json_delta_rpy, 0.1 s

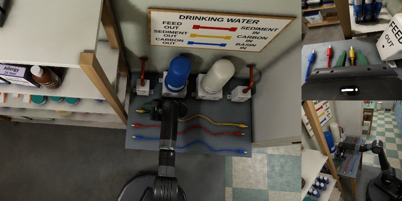R 533 355 29, -30 73 -61, 92 38 0, 34. Base. Camera 339 200 1295, 20 11 -97, 48 -87 0

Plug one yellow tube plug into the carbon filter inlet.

{"arm": {"position": {"x": -0.3, "y": 0.9, "z": -3.0}}}
